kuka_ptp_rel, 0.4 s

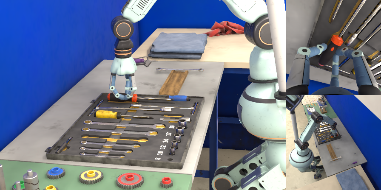R joints -19 25 104 -6 39 -66, 441 162 835, 2 0 -100, 0 100 0, 21, tips 0 -27 147, 6 12 141, -7 12 141. Torso joints 197. Base. Camera -21 1704 1423, 23 -91 -34, -97 -23 -5

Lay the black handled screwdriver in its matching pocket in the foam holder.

PTP_REL {A1 0.02, A2 0.74, A3 -0.04, A4 -0.09, A5 -0.69, A6 0.09}
GRIP(20.6)
SET_thumb({thumb_x 0.0, thumb_y -29.4, thumb_z 12.1})
SET_index({index_x 14.9, index_y 18.5, index_z 12.9})
SET_middle({middle_x -15.0, middle_y 18.5, middle_z 13.0})
